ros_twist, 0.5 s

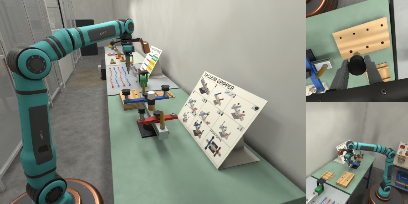R 663 168 268, 0 1 -100, 42 91 1, 32. Camera 89 -813 513, 56 72 -41, 78 -62 -2

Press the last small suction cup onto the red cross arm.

twist: {linear: {x: -0.030, y: -0.236, z: 0.025}, angular: {x: 0.00, y: 0.00, z: 0.00}}
gripper: {position: 0.000}
